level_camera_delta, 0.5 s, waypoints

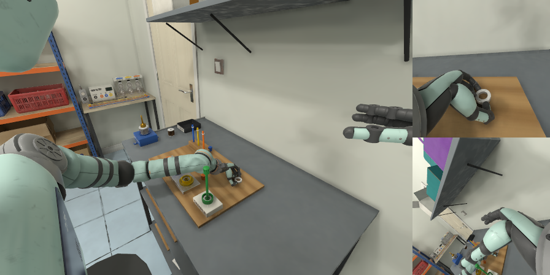R 187 97 210, -74 5 67, 67 6 74, 81, tips 13 -10 103, 18 89 104, 3 90 105. L 120 537 599, 55 79 -29, -47 1 -88, 18, tips 14 -18 90, 14 -60 91, 5 -37 62. Base. Camera 548, -2 48 88, 100 3 0

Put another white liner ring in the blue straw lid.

R500500500 L502503499500500500498t499500500i500505499m500500497 B500500500
